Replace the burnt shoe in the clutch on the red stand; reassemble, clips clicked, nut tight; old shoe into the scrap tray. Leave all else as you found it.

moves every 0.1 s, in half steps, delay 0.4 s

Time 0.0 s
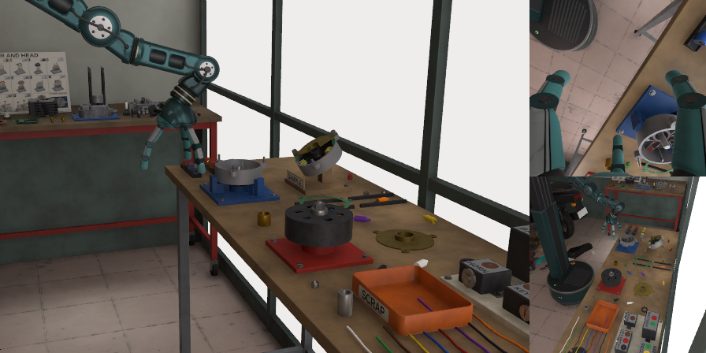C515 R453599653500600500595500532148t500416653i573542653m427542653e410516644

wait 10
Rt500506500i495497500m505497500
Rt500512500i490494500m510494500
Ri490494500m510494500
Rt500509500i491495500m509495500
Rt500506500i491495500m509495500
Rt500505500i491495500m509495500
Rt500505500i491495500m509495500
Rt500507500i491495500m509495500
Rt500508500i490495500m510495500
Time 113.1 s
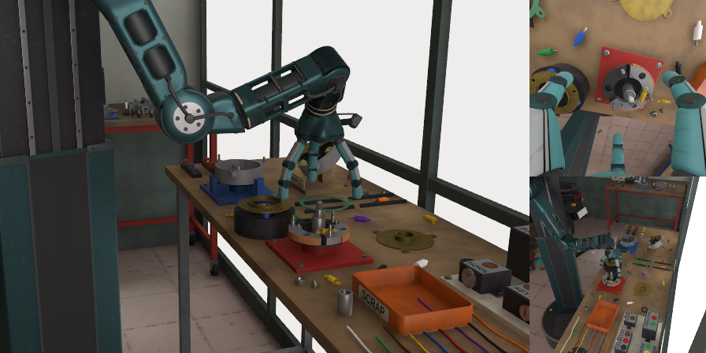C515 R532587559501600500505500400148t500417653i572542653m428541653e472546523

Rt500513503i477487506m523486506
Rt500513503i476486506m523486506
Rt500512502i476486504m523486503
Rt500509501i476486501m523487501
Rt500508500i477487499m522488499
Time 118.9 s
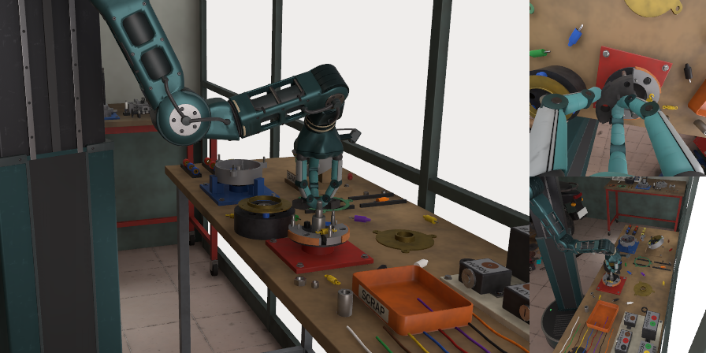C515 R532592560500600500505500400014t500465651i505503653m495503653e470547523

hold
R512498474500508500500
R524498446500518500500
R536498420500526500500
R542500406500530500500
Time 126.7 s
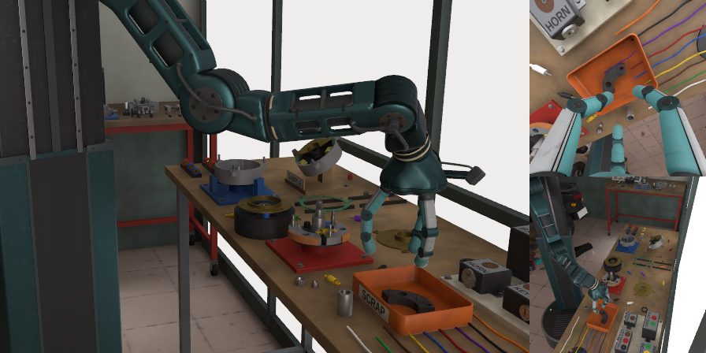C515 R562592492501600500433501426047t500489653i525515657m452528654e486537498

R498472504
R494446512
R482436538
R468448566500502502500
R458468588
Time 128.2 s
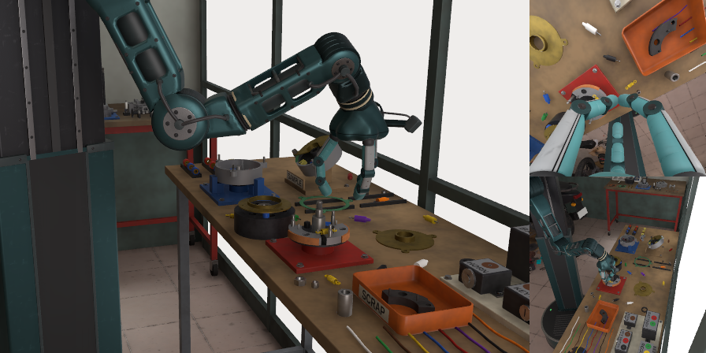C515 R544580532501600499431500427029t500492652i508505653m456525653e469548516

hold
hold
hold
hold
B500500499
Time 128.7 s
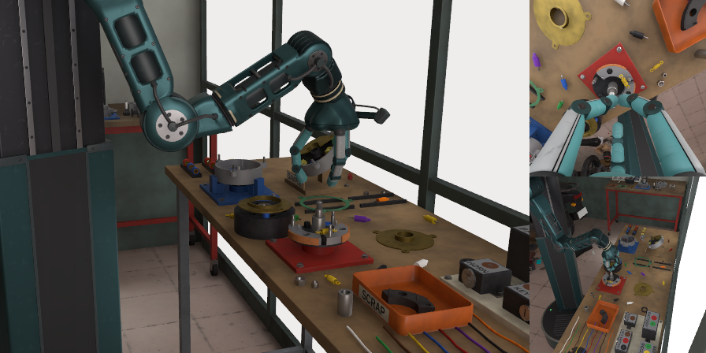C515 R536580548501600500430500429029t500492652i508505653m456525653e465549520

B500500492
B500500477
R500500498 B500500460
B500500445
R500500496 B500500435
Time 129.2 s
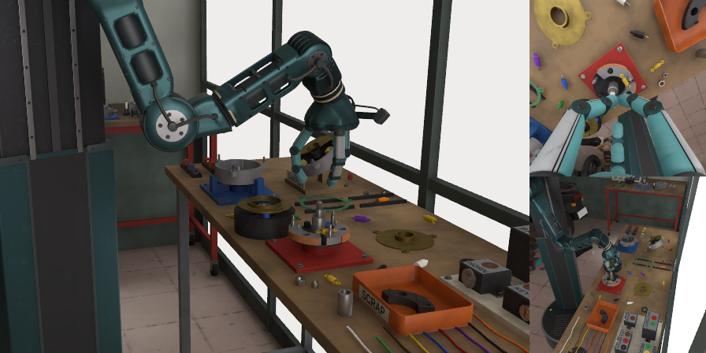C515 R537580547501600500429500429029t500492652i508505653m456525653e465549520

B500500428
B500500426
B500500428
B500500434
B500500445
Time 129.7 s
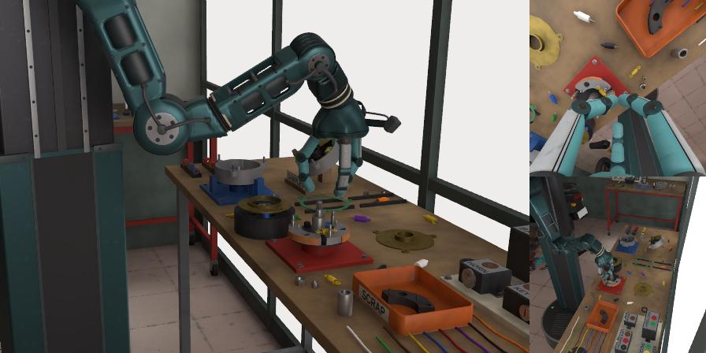C515 R538580525501600500417500444029t500492652i508505653m456525653e463549512

B500500458
B500500474
R500500502 B499500489
R500500504 B495500499
B487500502
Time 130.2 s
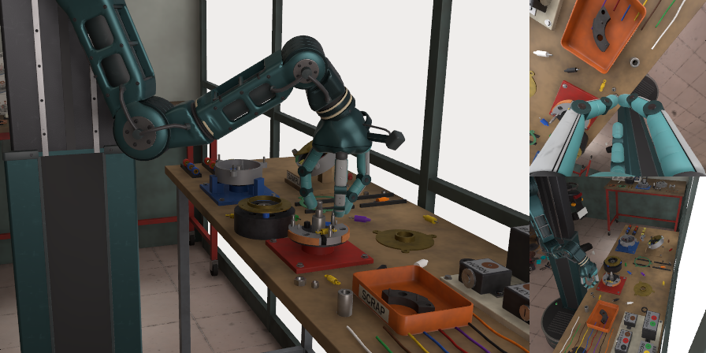C515 R535580500501600500407501463029t500492652i508505653m456525653e459549504

B477500502
B468500501
B459500500
B452500500
B445500500
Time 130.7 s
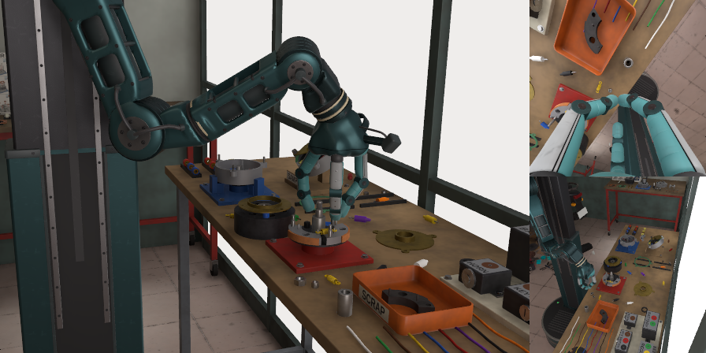C515 R533580502500600500406500465029t500492652i508505653m456525653e457549508

B440500500
B435500499
B431500499
B428500499
B426500500
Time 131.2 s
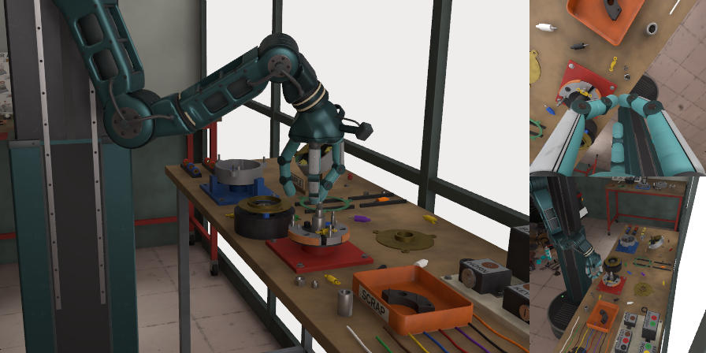C515 R526580527501600500406500465029t500492652i508505653m456525653e449549532

B425500500
B425500500
B427500499
B430500499
B434500500
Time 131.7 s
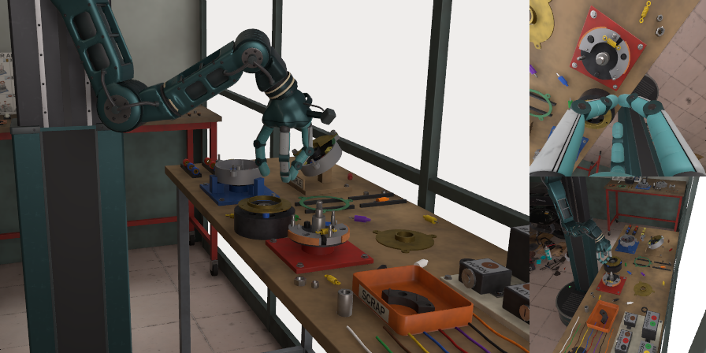C515 R514580562501600500406500465029t500492652i508505653m456525653e438549567

B438500500
B444500500
B451500500
B458500500
B467500500
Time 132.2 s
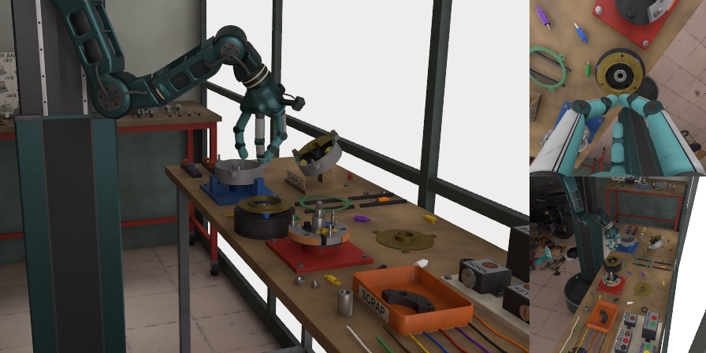C515 R504580596501600500406500465029t500492652i508505653m456525653e428549601

B475500499
B484500500
B492500501
B499500510
R502500496 B501500527
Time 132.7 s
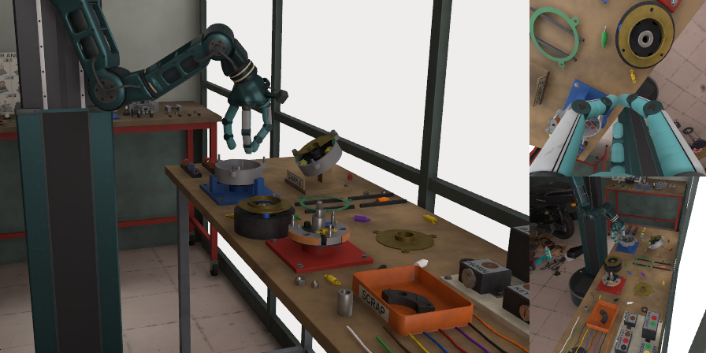C515 R498580616501600499406500465029t500492652i508505653m456525653e422549620

R502500498 B501500545
B500500555
R500500506 B500500552
B499500538
B499500518
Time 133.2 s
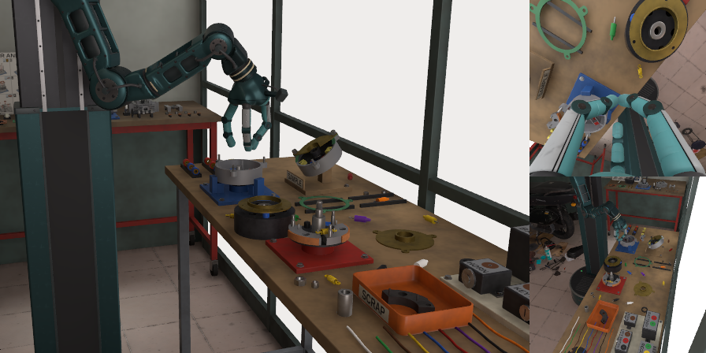C515 R500580626501600500410501457029t500492652i508505653m456525653e423549624

hold
R498500494
hold
hold
hold
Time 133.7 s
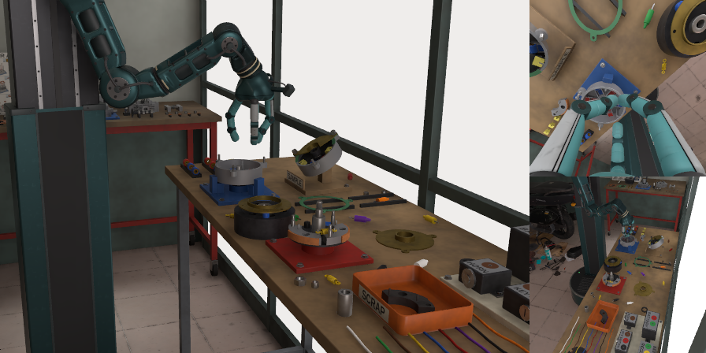C515 R501580638501600500414500449029t500492652i508505653m456525653e425549629

R500490524500494500500
R502482548500488502500
R502484578500482502500
R502494596500478500500
R504500608500476500500
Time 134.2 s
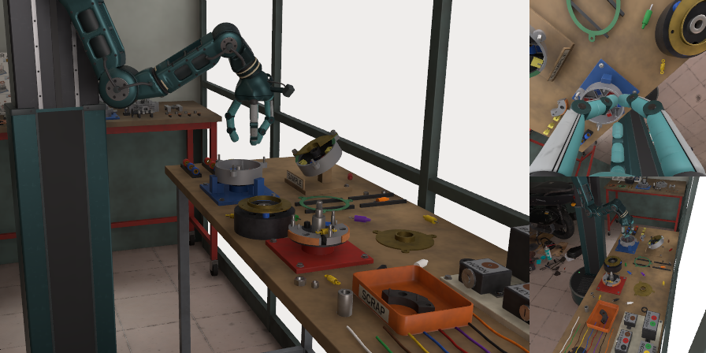C515 R501579640500600500415500447029t500492652i508505653m456525653e425549629

R504500612500474500500
R504498612502474500500
R502500610502474500500
R502500610502474500500
R504502610502474500500
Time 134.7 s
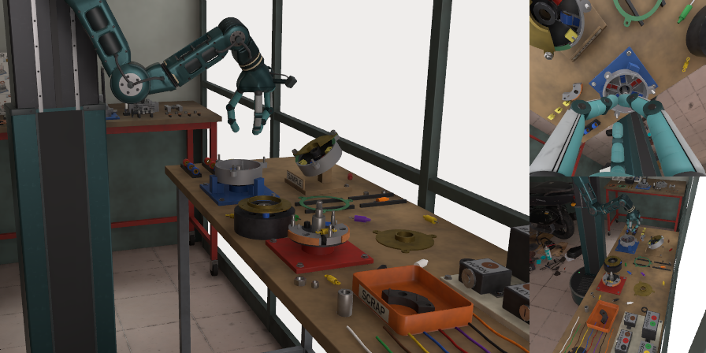C515 R502577662500600499426499433029t500492652i508505653m456525653e430547637

R504514606502474500500
R502534596500478500500
R502566564500486498500
R500588530502492498500
R500588506
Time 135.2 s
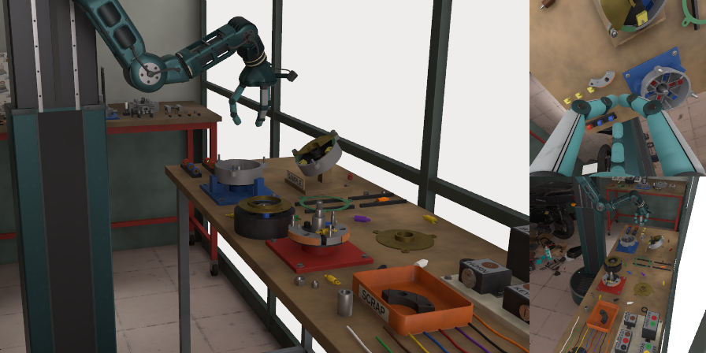C515 R503578690499600500444499417029t500492652i508505653m456525653e437541648

R500568498
R500538496
hold
R500502500
hold
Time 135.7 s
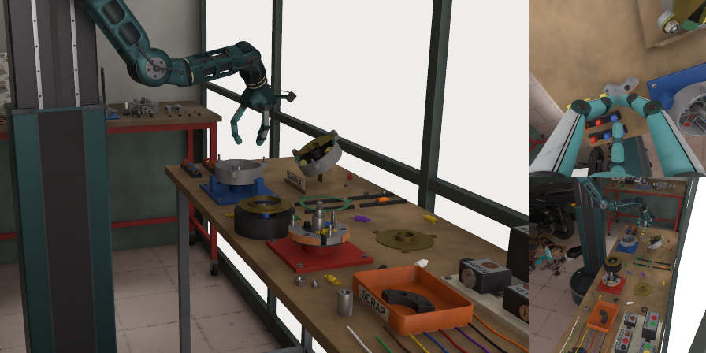C515 R503597699500600500450500413029t500492652i508505653m456525653e437540652

R498504500
R498522504
R496542510
R496552510
R498548506
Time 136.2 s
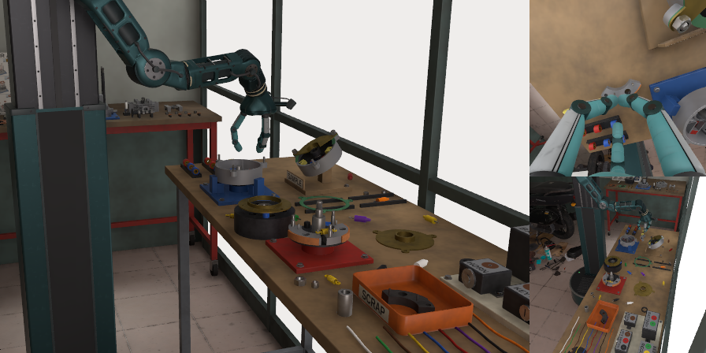C515 R503599699500600500450500414029t500492652i508505653m456525653e437540651

R500530500
hold
hold
hold
R500514500
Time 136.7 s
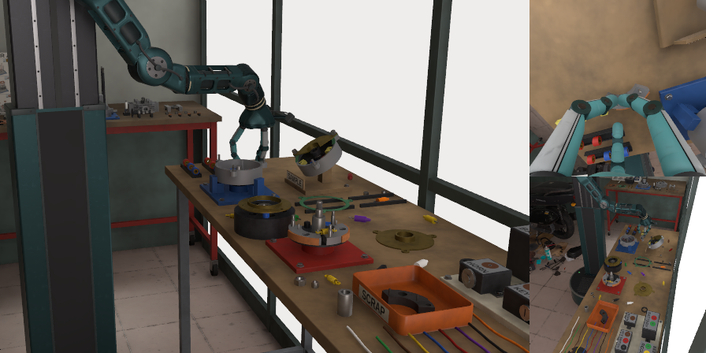C515 R503610701500600500450500413029t500492652i508505653m456525653e438539653

R500528502
R500532502
R500526500
R500516500
hold
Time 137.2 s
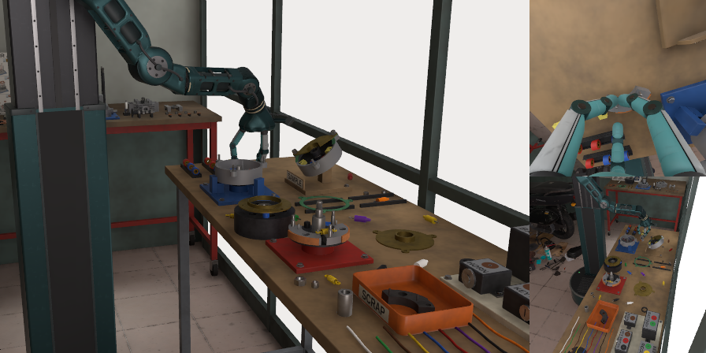C515 R503612701500600500450500414029t500492652i508505653m456525653e438539653

hold
hold
R496500500t500504500i496498499m504498499
R492500498
Rm504497500
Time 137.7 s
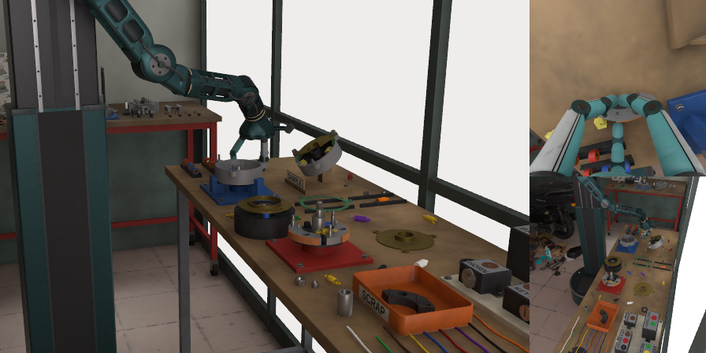C515 R503616701500600500450500414029t500492652i508505653m456525653e439538654

R496500500m504498500
Rm504498500
Rm504498500
Rm504498500
Rm504498500
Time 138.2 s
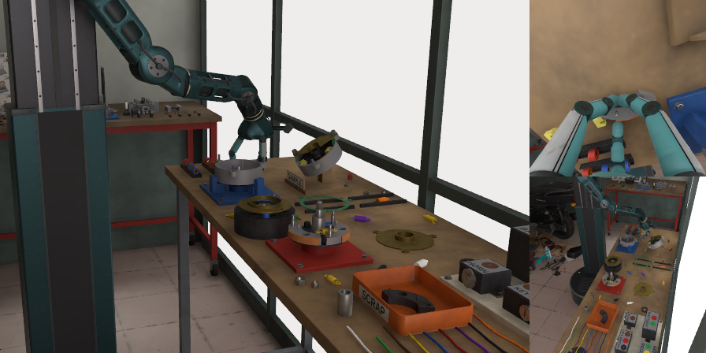C515 R502616701500600500450500414024t500493653i507504654m460523652e438539653

Rm504498500
Rm504498500
Rt500509495i489494493m509495498
Rt500522486i473485479m526485490
Rt500532475i462478461m540477477
Rt500534473i459477456m543475473
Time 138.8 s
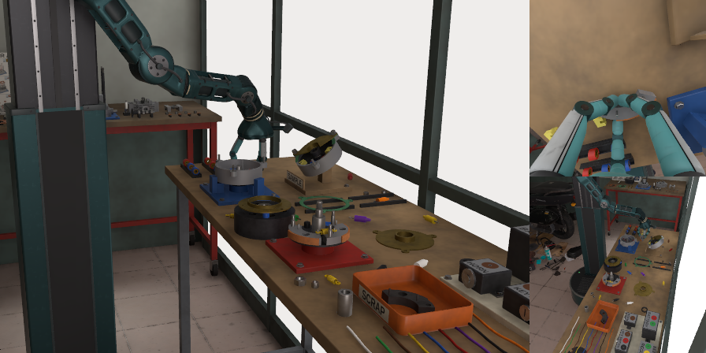C515 R502616701500600500450500414019t500493653i507504653m466520652e438539653

Rt500534473
R500496500m541476474
R500488500
R500478500
R500470500
R500462500
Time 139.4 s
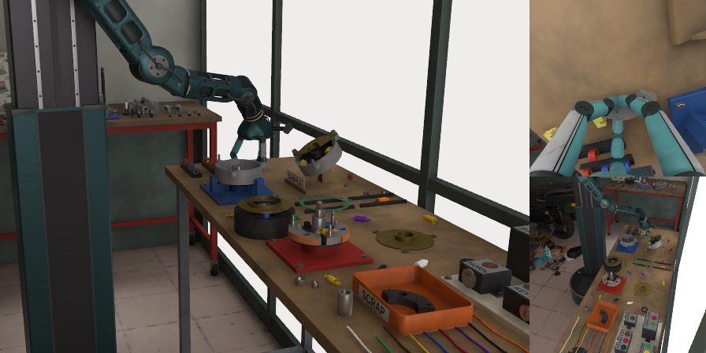C515 R502616701500600500450500414014t500495652i506503652m469518651e438539653

R500440500
R500416500
R500398500498500500500
R500392498498496500500
R506402500498476500500
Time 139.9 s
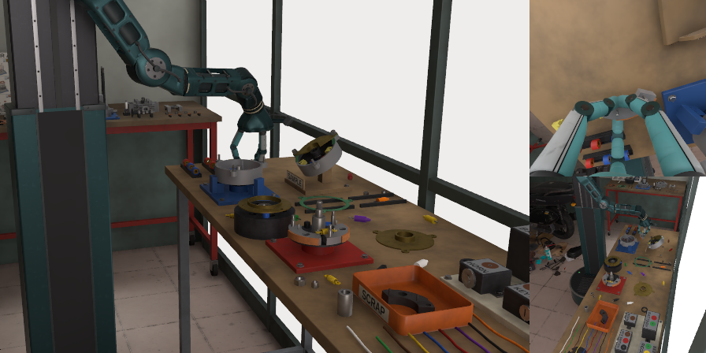C515 R502605701500600500450501414014t500495652i506503652m469518651e436540652

R512420500500452502500
R518444500500438502500
R520464498500432500500
R520480498500428500500
R518484500500428500500
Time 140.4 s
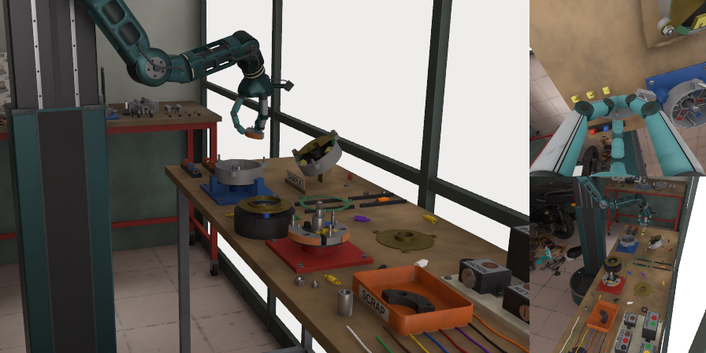C515 R502583701501600500464500407014t500495652i506503652m469518651e439538653

R518488500502430496500
R516490498504430488500
R516492498508430480500
R516492498510430472500
R514496496508430466500
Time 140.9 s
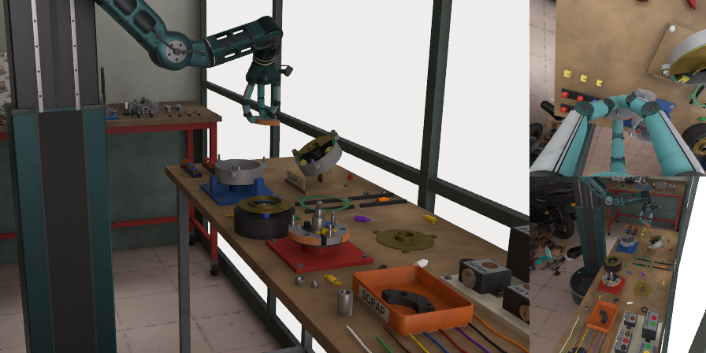C515 R508577701502600501525500403014t500495652i506503652m469518651e452528655

R514496496504430462500
R512498496500432460500
R512498496496434458500
R508500494492436456500
R506498494490436454500
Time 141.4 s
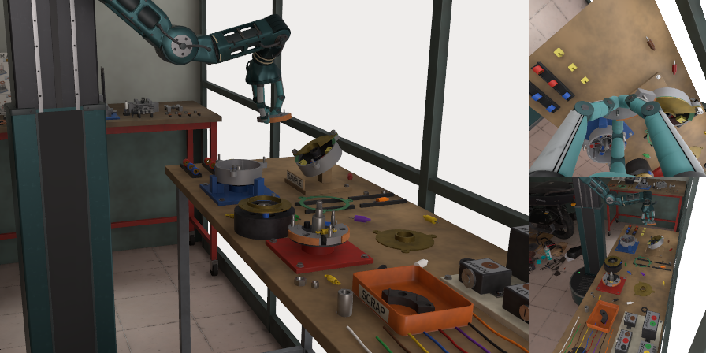C515 R513576700525596515580488441014t500495652i506503652m469518651e453528654

R504498492486438454500
R504498492482440452500
R502500492476442458500
R502500490470444464500
R502498490464446470500
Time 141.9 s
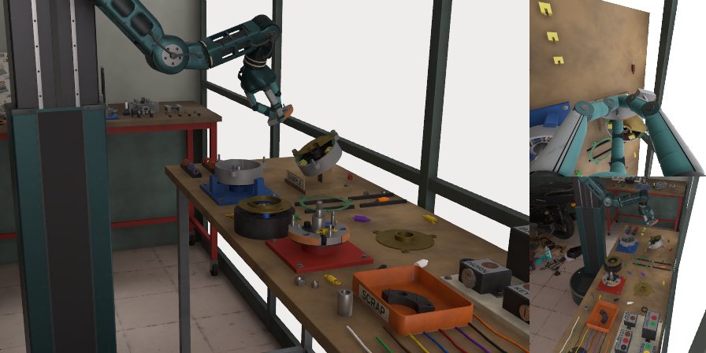C515 R515576699547584527588455488014t500495652i506503652m469518651e446534653

R500498490460446474500
R498498488458446480500
R496500486456446484500
R496498486454446490500
R494498486454444494500
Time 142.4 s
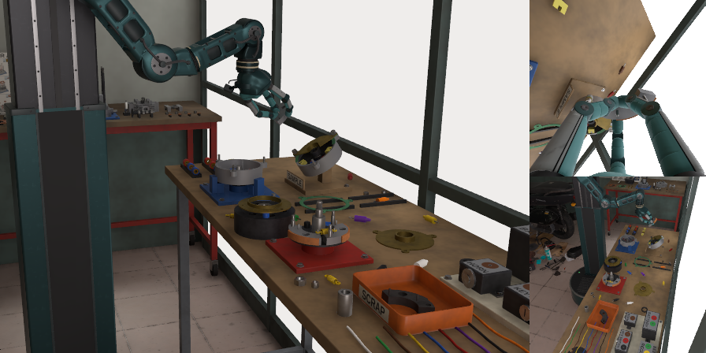C515 R516575696556577532564436543014t500495652i506503652m469518651e440538654

R494498486452442502500
R494500484452440508500
R494498484454438512500
R490500482458436516500
R488498482462434518500
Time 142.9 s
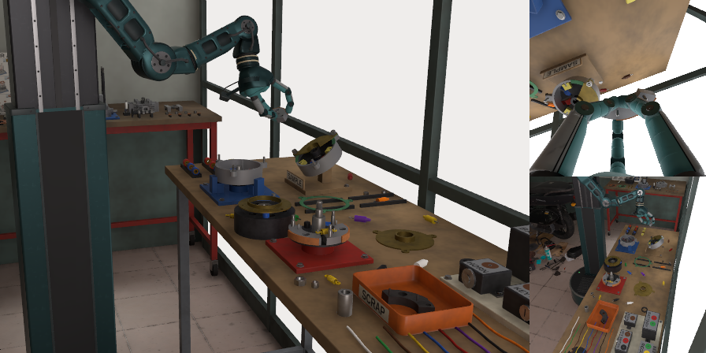C515 R515576693546585526526459588014t500495652i506503652m469518651e439536658

R486500480464432520500
R486500478468430520500
R486500478472430522500
R484500478478430524500
R484500478482430522500
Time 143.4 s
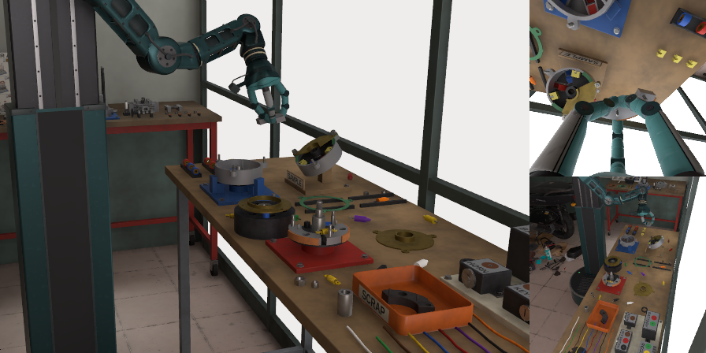C515 R512576688522597512474494596014t500496652i506503652m469518651e442533661

R482502478490430514500
R482502478496432504500
R484500480500442500500
R488500484500456500500
R492500492500474500500
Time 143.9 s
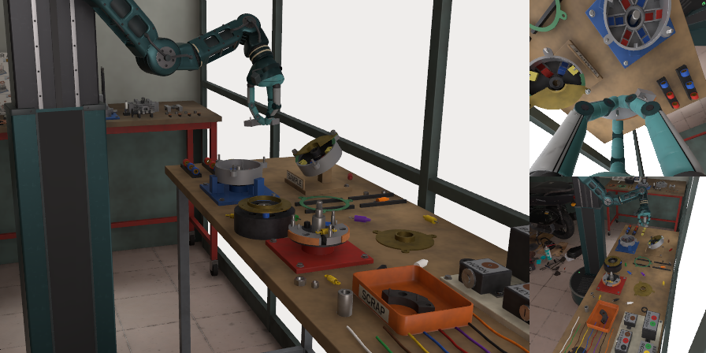C515 R507577682500600500423500563014t500496652i506503652m469518651e440536658

hold
R500500500
hold
B500500499
B500500490
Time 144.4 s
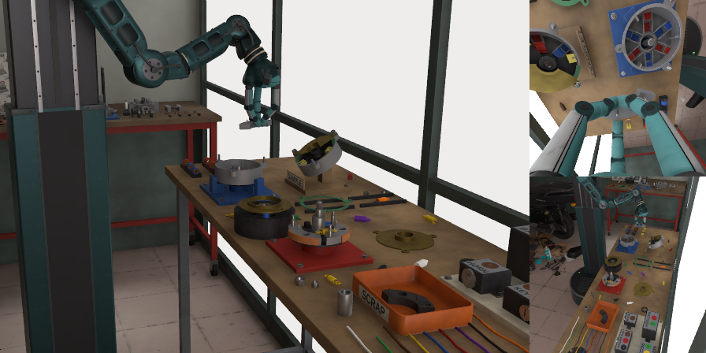C515 R505577679500600499406500534014t500496652i506503652m469518651e435541653

B500500473
R500498498 B500500453
R500498496 B500500440
B500500435
B500500440
